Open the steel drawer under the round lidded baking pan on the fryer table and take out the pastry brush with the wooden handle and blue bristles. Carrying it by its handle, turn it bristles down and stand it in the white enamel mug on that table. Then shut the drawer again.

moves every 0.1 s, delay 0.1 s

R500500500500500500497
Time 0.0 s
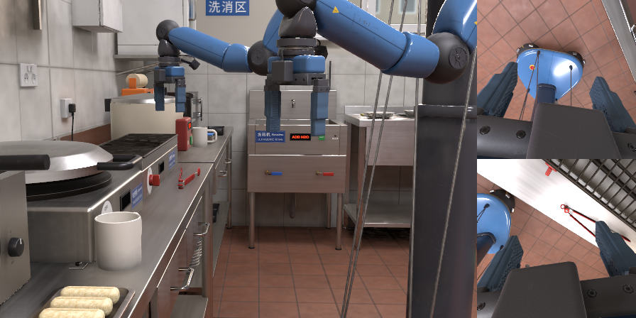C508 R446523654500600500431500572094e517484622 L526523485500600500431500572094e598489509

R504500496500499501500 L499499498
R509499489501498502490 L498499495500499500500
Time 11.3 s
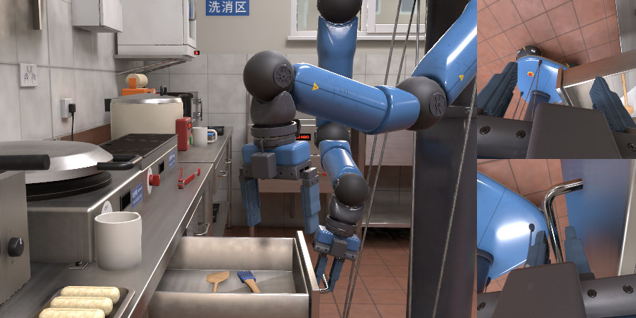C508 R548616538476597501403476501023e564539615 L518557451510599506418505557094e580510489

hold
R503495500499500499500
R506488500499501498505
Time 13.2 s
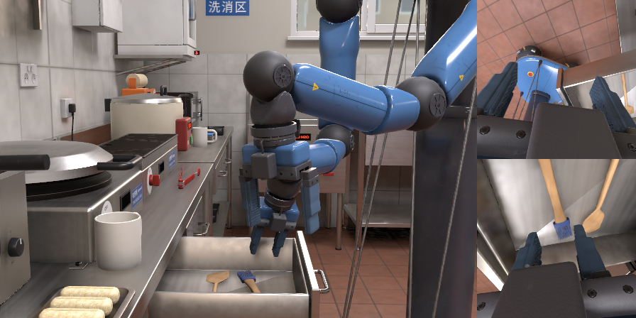C508 R515599548479593530403484481044e564540601 L519557451510599506418505557094e580510489

hold
R499504499502499499500
R498511497504499498500
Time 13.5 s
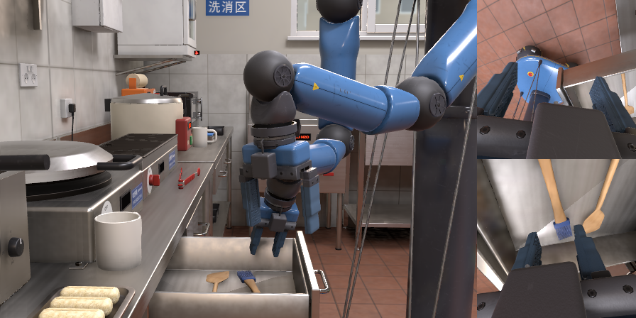C508 R515599548479593530403484481044e564540601 L519557451510599506418505557094e580510489

R495521495507499496500
R492532492511498494500
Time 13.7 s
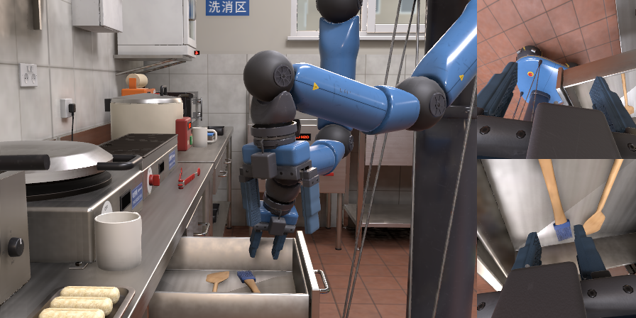C508 R514601547480592533403486480044e562540599 L519557451510599506418505557094e580510489

R493537492511498493500
R496536495509499494500
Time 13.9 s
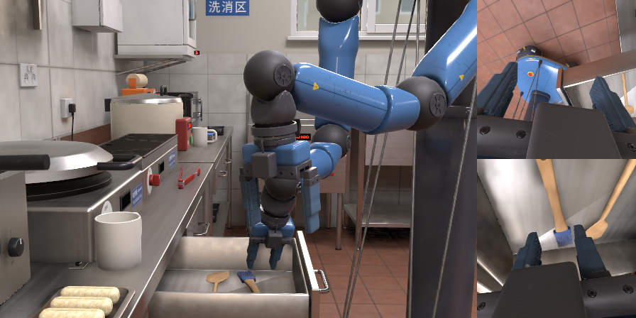C508 R513608545483590540403492477044e558539591 L519557451510599506418505557094e580510489

R498529498506499497500
R500519500
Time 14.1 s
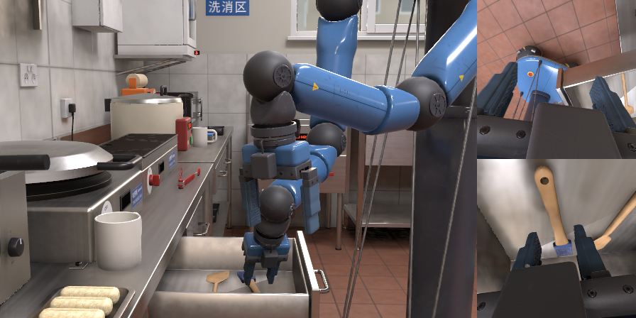C508 R512616544487588547403499476044e554537583 L518557451510599506418505557094e580510489

R501510501
hold
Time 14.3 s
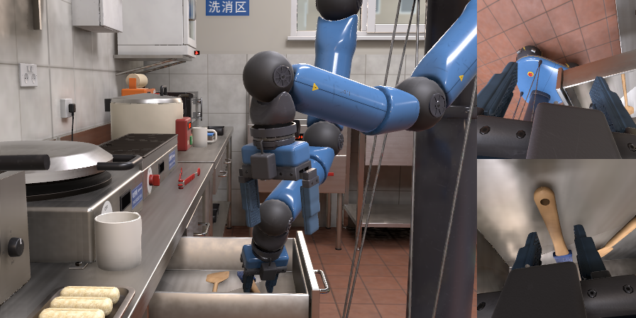C508 R511621544487586549403500476044e552536580 L518557451511599506418505557094e580510489

R500500500500500500460
R500501500500500499460
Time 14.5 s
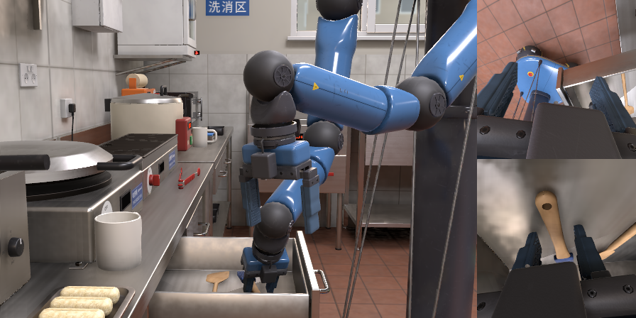C508 R512622544487587548403500475044e552536580 L519557451510599506418505557094e580510489

R500501500500500500460
hold
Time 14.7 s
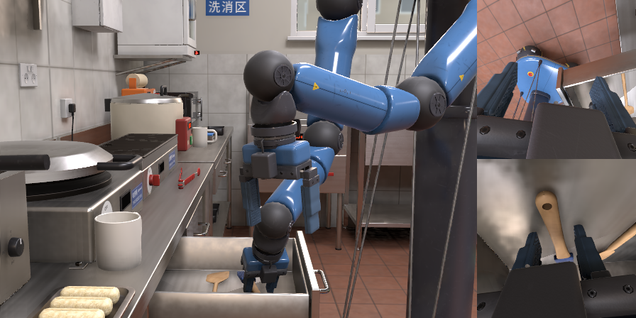C508 R512622544488587549403500475044e552536579 L519557451510599506418505557094e580510489

R499501500500500500467
hold
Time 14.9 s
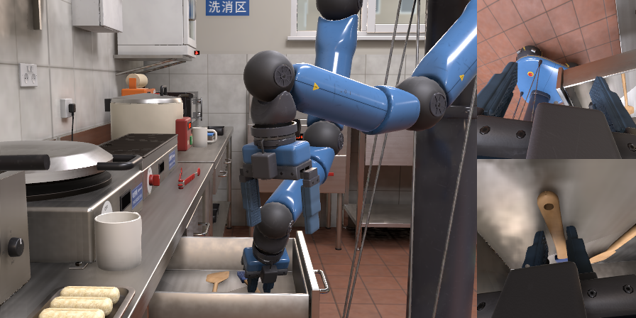C508 R512622544488587549403500476019e552536579 L519557451510599506418505557094e580510489

hold
hold
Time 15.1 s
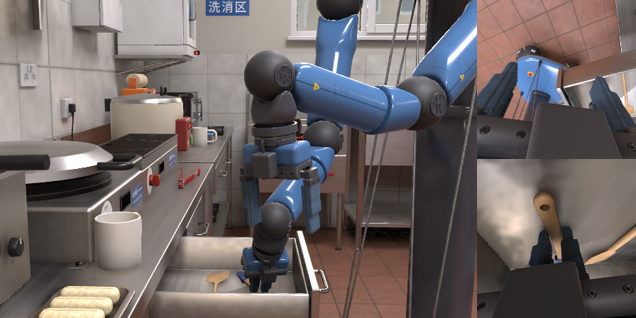C508 R512622544488587549403501476016e552536579 L519557451510599506418505557094e580510489

R498494500498501503500
R498486499496501506500
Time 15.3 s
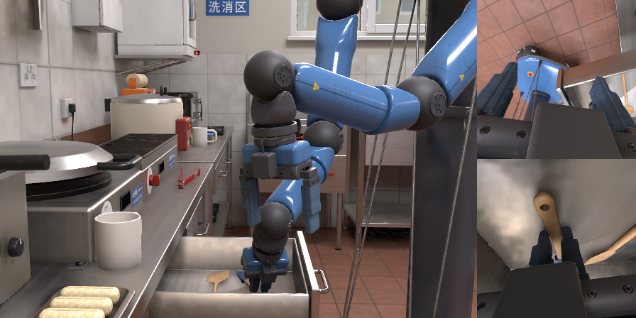C508 R512622544488587549403501476016e552536579 L519557451510599506418505557094e580510489

R497475498494503509500
R495464497491505511500
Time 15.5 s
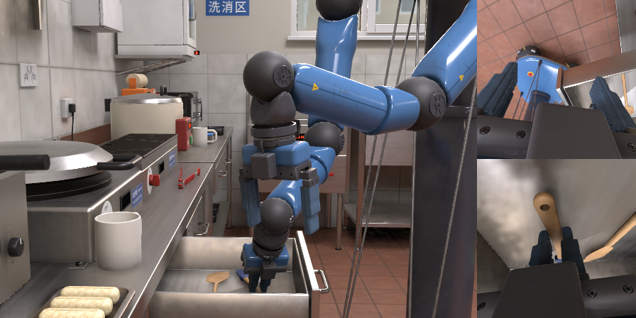C508 R511619544485588546403496477016e554537583 L518557451511599506418505557094e580510489

R492458494488506510500
R489457490486508508500
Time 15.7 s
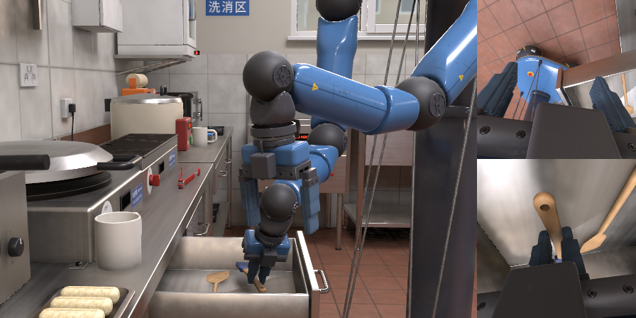C508 R510611543479589540403486481016e557539588 L518557451511599506418505557094e580510489

R486456487485509506500
R484456486485509506500
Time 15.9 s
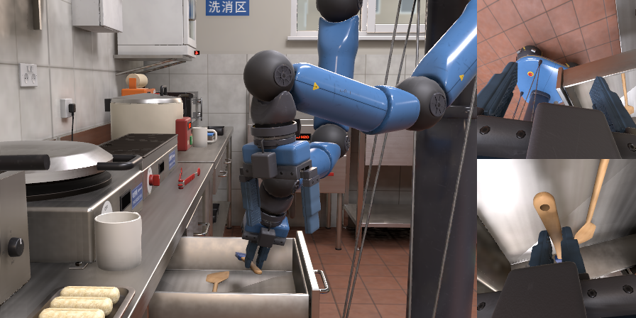C508 R508602541476592532403479488016e559539592 L519557451510599506418505557094e580510489

R484457487485509506500
R484456487485509505500
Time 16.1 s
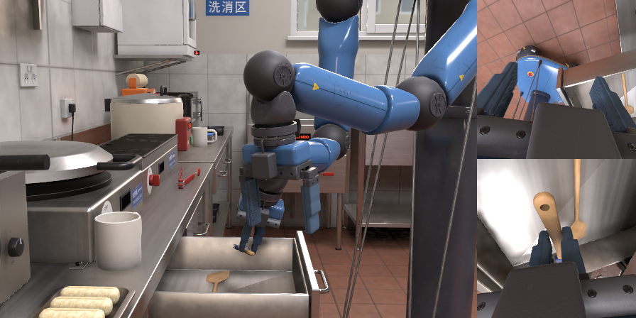C508 R504592537474594522404474498016e559539594 L519557451510599506418505557094e580510489

R485456487485508505500
R485456487484509506500
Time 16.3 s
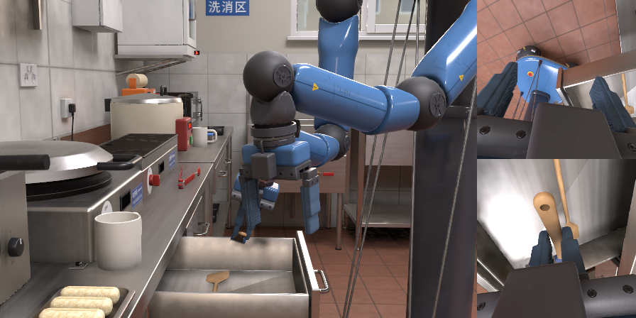C508 R501583534472595513405471508016e559539594 L518557451511599506418505557094e580510489

R485456487484509506500
R484456487485509505500
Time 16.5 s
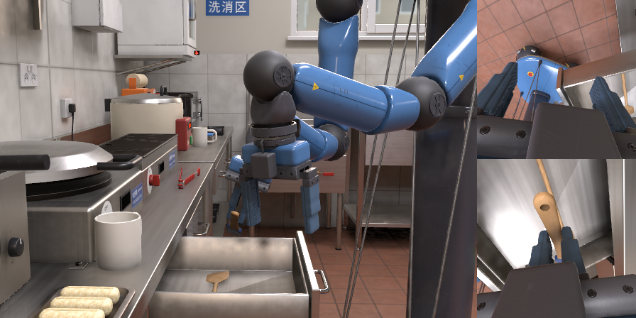C508 R497570531467595501408468521016e558539593 L519557451510599506418505557094e580510489

R483456486485508505500
R483456486485509506500
